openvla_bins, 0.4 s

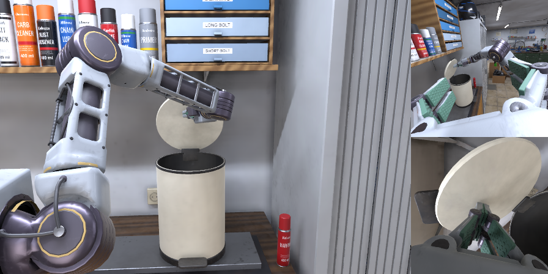R -53 -83 1147, -42 3 91, 10 100 1, 0. L -579 -172 705, 97 2 24, 24 -2 -97, 112. Camera 709, -1 -98 -22

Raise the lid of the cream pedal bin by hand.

123 114 165 139 142 138 0 128 128 128 128 128 128 255
